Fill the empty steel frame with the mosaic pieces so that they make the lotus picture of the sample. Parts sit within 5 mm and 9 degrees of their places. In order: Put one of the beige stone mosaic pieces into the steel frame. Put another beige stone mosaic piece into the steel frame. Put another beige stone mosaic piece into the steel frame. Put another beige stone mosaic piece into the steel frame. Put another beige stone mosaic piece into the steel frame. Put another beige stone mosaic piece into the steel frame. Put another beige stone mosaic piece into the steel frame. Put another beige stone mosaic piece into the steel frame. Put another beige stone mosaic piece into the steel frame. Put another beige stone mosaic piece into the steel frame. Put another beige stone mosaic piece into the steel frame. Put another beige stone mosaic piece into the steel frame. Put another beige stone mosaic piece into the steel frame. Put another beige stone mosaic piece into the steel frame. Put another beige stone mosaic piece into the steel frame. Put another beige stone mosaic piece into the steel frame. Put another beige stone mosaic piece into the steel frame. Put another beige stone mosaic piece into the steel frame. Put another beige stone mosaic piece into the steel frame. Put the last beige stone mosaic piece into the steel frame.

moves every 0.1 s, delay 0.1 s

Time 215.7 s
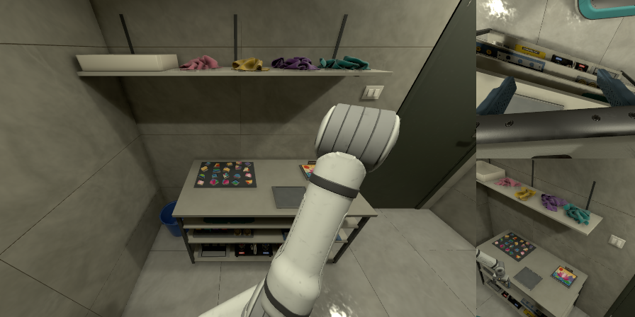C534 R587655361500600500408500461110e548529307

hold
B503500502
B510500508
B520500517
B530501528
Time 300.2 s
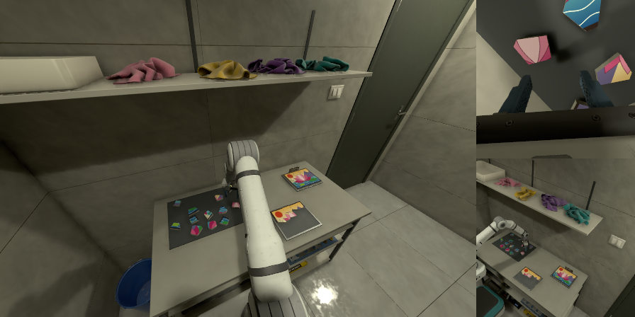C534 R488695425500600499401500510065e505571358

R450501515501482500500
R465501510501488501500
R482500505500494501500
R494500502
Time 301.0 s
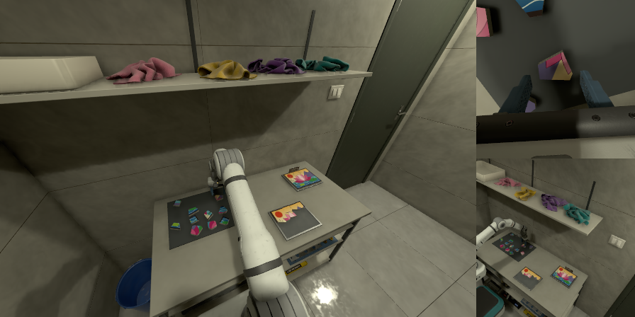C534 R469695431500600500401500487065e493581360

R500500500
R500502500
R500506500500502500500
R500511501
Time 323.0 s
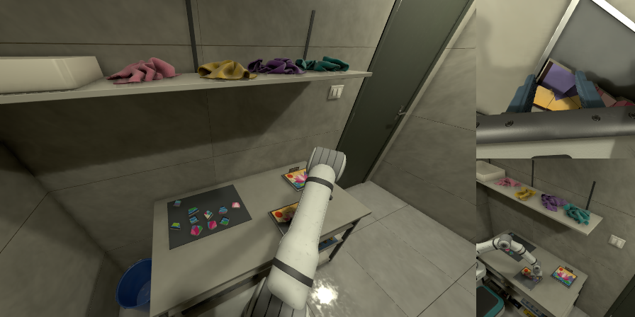C534 R603698404500600500446500416052e568573348

R500502500498500497500
R500503500
R500504500
R500505500
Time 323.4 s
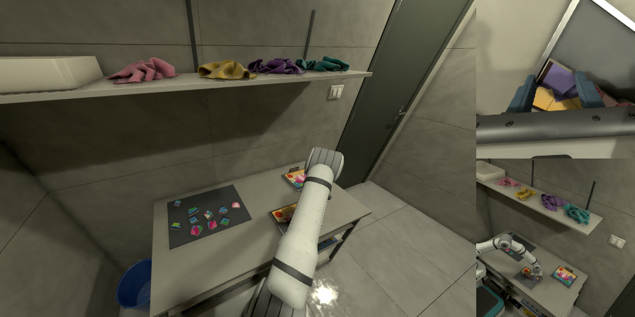C534 R603699404503600498446500416052e568574349

R499505501
R498503501
R499502500
R500502500
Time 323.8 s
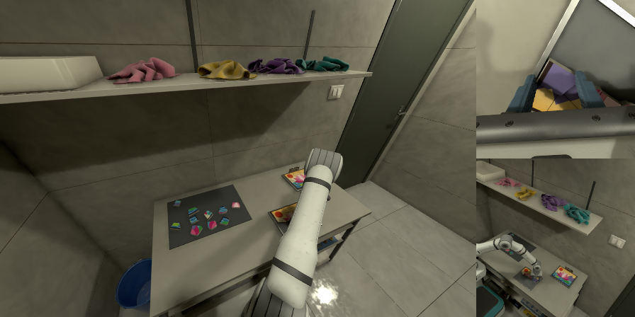C534 R603701404503600498446500416052e568575349

hold
hold
R500500499500499500510
R500500499500499500507
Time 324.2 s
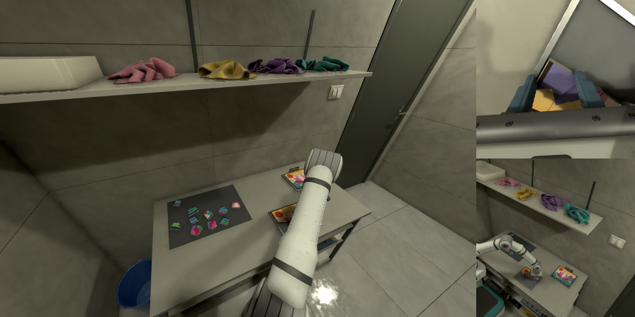C534 R603702404503600498446500416052e568575350

R500500500500500500500
hold
R500500500
hold
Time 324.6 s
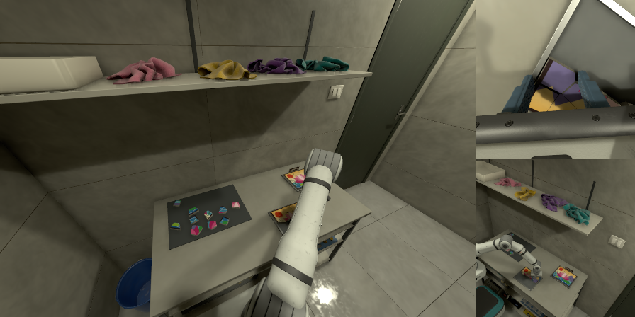C534 R603702404503600498446500416059e568575350

hold
R500499500500500500465
R500498499
R501497498501500501500
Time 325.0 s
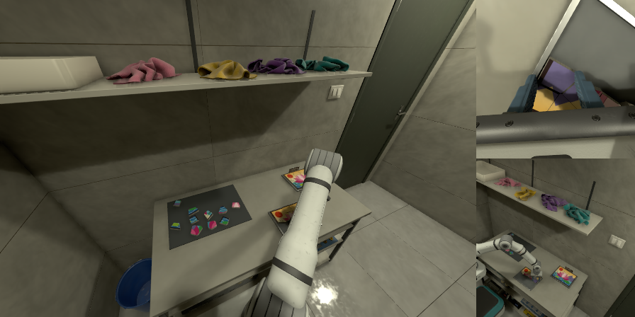C534 R603702404503600498446500416046e568575350

R501496497501500502500
R501496498501500502500
R500497499501500502500
R500499499
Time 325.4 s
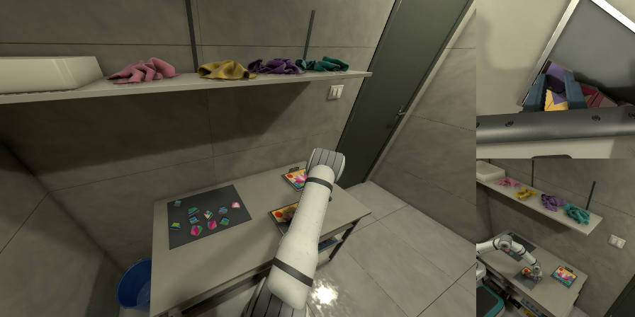C534 R603700403501600500446500416024e568574348

hold
hold
hold
R500502500
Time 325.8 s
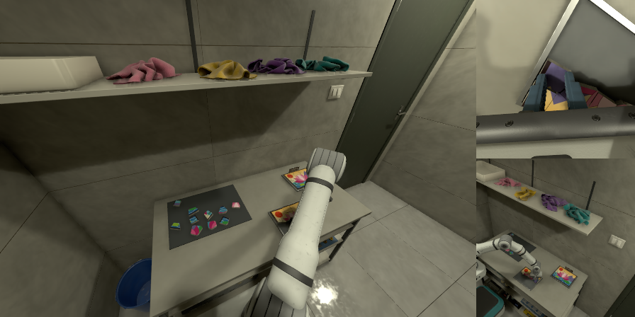C534 R603700403500600500446500416024e569574348

R500504500
R500504500
R500503500
R500502500
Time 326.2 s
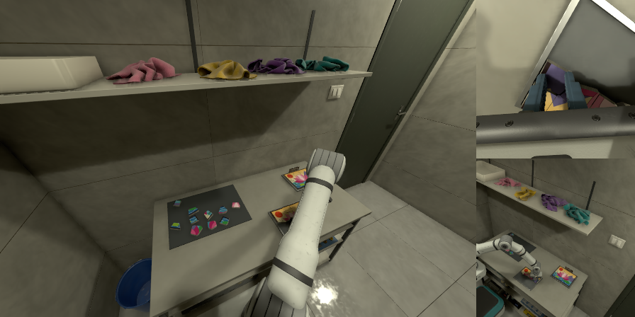C534 R603702403500600500446500416024e569575348

hold
hold
R500500500
hold
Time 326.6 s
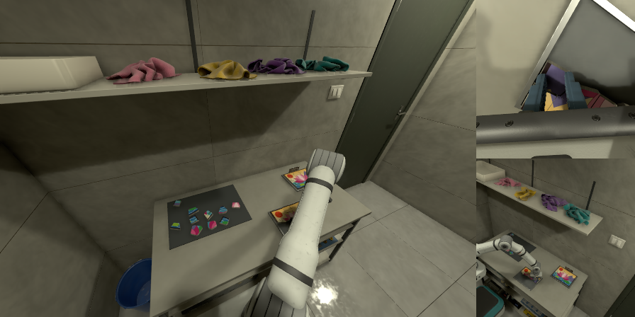C534 R603702403500600500446500416024e569575349

hold
R500501500
hold
R500502500
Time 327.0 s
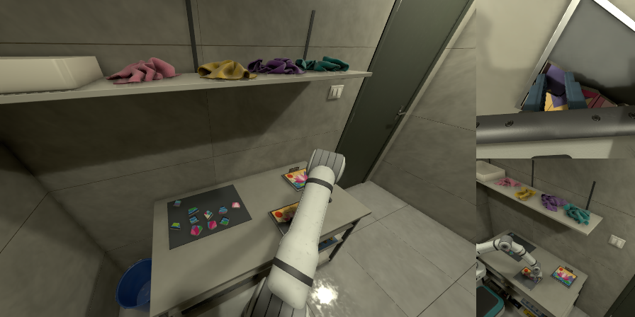C534 R603702403500600500446500416024e569575349

hold
hold
R500502501500502500500
R500502501500503500500
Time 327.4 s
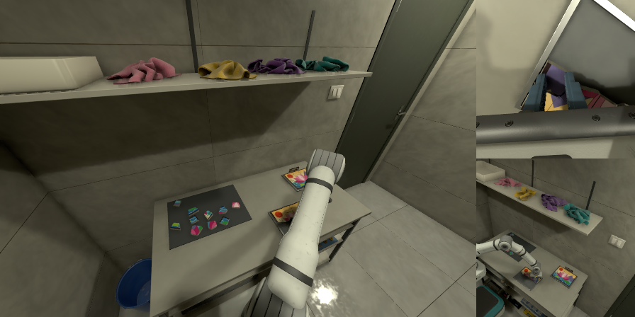C534 R603702403500600500446500416024e569575349

R500502501
R500502501500502500500
hold
hold
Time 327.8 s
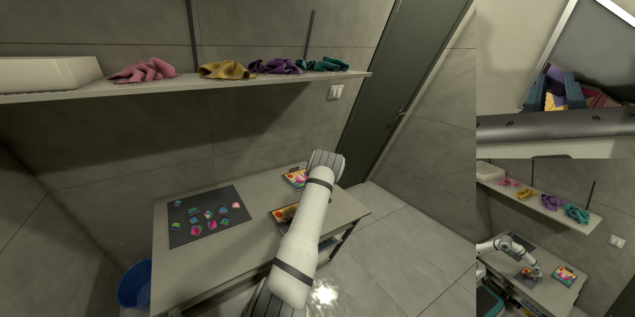C534 R603702404500600500443500418024e569576349

hold
R500497500
R500494500500500500532
R500491500
